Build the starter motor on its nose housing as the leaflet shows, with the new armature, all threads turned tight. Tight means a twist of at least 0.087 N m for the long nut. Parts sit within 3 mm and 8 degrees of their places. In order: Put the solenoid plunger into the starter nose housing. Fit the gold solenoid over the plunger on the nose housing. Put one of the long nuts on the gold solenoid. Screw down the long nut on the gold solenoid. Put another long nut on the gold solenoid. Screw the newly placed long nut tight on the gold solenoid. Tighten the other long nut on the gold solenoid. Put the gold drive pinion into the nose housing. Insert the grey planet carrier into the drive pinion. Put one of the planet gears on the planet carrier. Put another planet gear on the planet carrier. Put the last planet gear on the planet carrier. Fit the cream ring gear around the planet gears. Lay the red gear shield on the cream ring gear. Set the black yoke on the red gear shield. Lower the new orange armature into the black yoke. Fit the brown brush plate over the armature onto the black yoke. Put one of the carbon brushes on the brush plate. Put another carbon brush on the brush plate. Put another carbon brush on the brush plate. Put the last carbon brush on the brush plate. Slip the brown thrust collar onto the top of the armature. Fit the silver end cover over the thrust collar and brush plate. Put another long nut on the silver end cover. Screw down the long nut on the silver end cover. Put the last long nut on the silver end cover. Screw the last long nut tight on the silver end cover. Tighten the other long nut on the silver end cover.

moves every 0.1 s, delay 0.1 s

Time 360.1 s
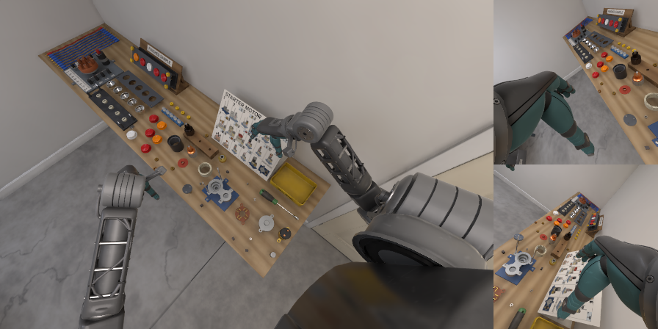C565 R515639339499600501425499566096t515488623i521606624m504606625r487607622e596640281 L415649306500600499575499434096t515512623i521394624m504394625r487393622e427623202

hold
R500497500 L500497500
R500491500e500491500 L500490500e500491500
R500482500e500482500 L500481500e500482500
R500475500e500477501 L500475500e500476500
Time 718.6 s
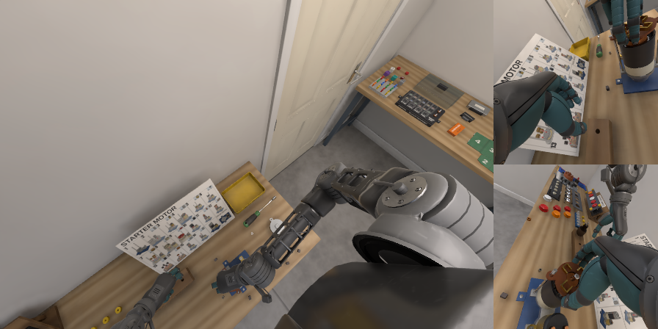C564 R484709228498600499405498468065t515504624i524584625m506584625r490542556e571640300 L431715224501600500464500407038t515480624i523427625m506427625r490460566e442627127

R500506500
R500506501
R501506500
R500505500
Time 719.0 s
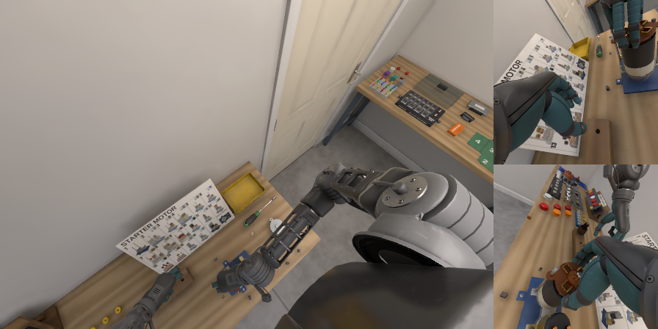C564 R484712229498600499405498468065t515504624i524584625m506584625r490542556e570641300 L431715224501600500464500407038t515480624i523427625m506427625r490460566e442627127

R500504500
R500503500
hold
hold
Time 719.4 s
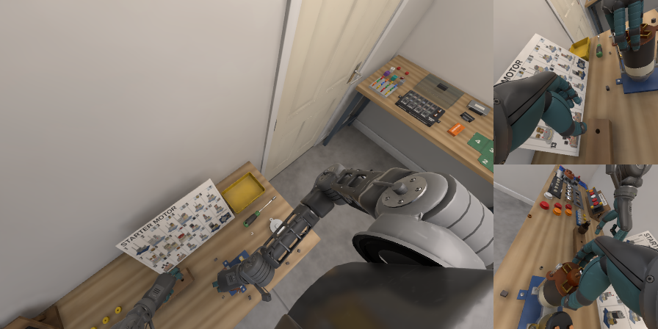C564 R485714229498600499405498468065t515504624i524584625m506584625r490542556e570641300 L431715224501600500464500407038t515480624i523427625m506427625r490460566e442627127

Rt502520499i499491499m500492499r500501499
Rt501507500i500497500m500497500r500501500
Rt500499500i500501500m500501500r500499500
Rt500497500i500503500m500503500r500499501
Rt500496500i500505500m500505500
Rt500495500i500508500m500508500r500499504
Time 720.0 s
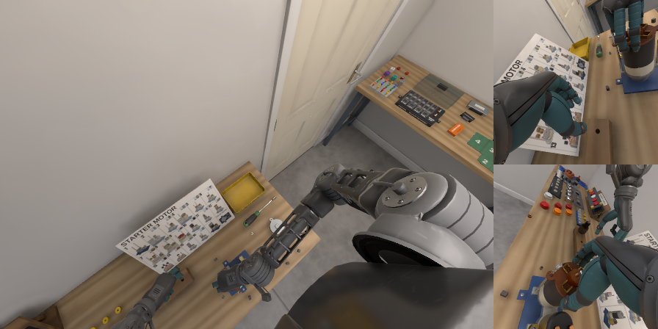C564 R484714228498600499405498468073t515500624i524587625m506587625r490542557e570641300 L431715224501600500464500407038t515480624i523427625m506427625r490460566e442627127

Rt500499500r500499505
Rt500502500m501503500r500498506
Rr500499505
Rr500500504
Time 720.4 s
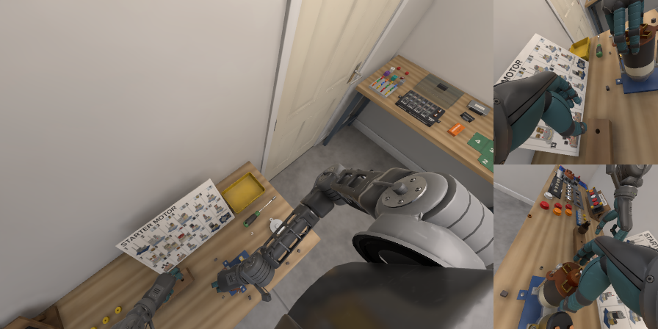C564 R484714228498600499405498468079t515500624i524594625m506593625r490540563e570641300 L431715224501600500464500407038t515480624i523427625m506427625r490460566e442627127

hold
hold
R500493500
R500487500
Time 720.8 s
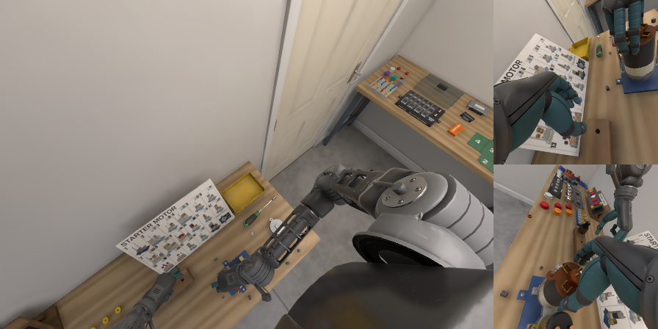C564 R485713228498600499405498468079t515500624i524594625m507593625r490541566e570641300 L431715224501600500464500407038t515480624i523427625m506427625r490460566e442627127

R500483500
R500483500
R500488500
hold
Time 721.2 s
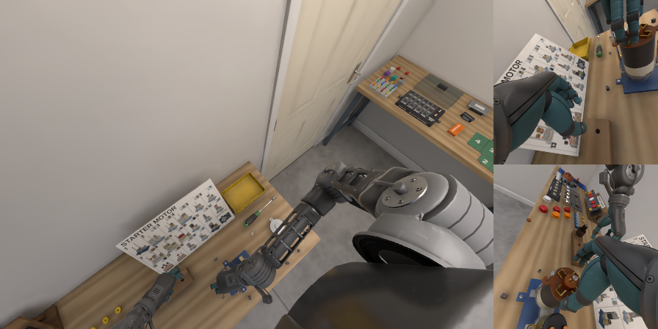C564 R484706228498600499405498468079t515500624i524594625m507593625r490541566e570640301 L431715225501600500464500407038t515480624i523427625m506427625r490460566e442627127

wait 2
Ri499500500m500499500
Rt500497500i497504500m499488499
Rt500493501i495508500m498462481
Rt500490500i493510499m499456462
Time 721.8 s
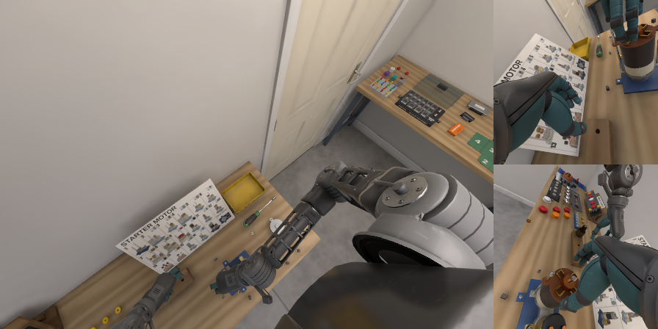C564 R484706228498600499405498468077t515498624i522597625m506584624r490541566e570640301 L431715224501600500464500407038t515480624i523427625m506427625r490460566e442627127

Rt500492498i494507498m501469458
Rt500495499
hold
Rm500499494
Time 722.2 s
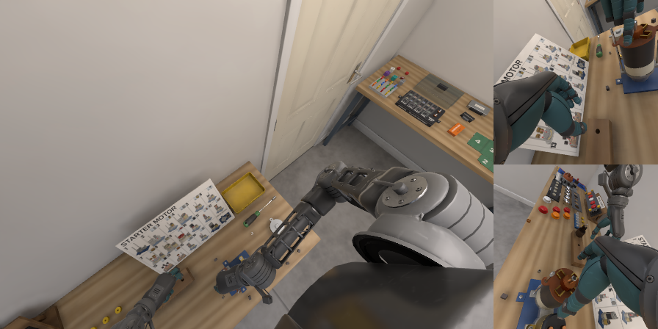C564 R485706228498600499405498468070t515488623i515604624m506544580r490541566e570640301 L431715224501600500464500407038t515480624i523427625m506427625r490460566e442627127

Rm500500495
hold
hold
hold
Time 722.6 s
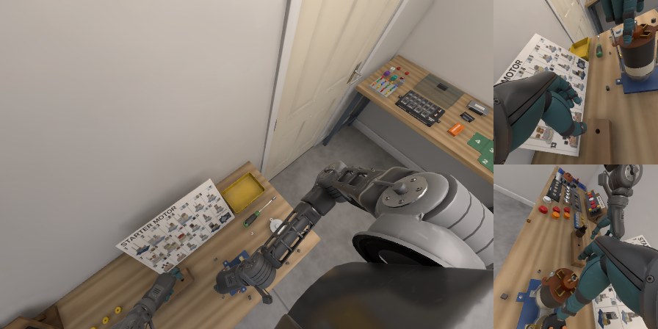C564 R485706228498600499405498468071t515488623i515604624m506544574r490541566e570640301 L431715224501600500464500407038t515480624i523427625m506427625r490460566e442627127

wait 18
R500490500t500516502i500489501
R501481501t500517502i500488501
R507476504501502500500t500515500i500487500e506495507
R516479506501505500500t500511500i500489500e515494506
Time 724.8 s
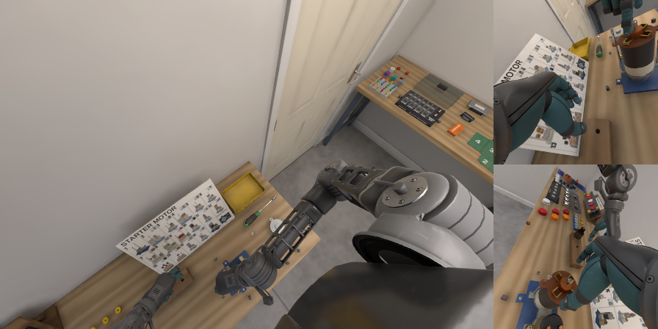C564 R486700229498600499405498469048t515504625i515591625m506544574r490541566e572639303 L431715225501600500464500407038t515480624i523427625m506427625r490460566e442627127

R527492509502507500500t500512500i500488500e526493504
R535506511502507500500t500514500i500488500
R538514512502507500500t500511500i500488500
R537516512502507500500t500509500i500488500
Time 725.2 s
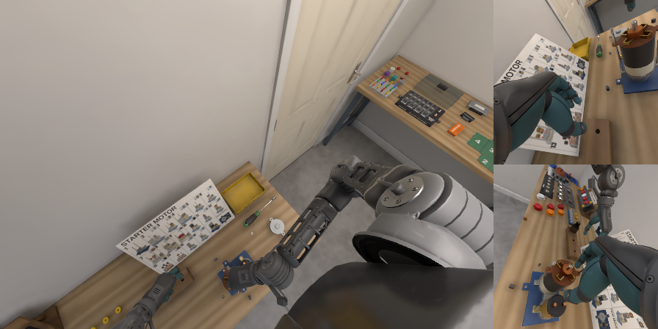C564 R499700233498600502402498479026t515519624i515576625m506543574r490541566e584635304 L431715225501600500464500407038t515480624i523427625m506427625r490460566e442627127

R536516512502508499500t500508500i500490500
R536516512502508499500t500502500i500495500
R537517512502507500500t500504500i500497500e526488500
R537517512503507500500t500502499i500497499e524487501
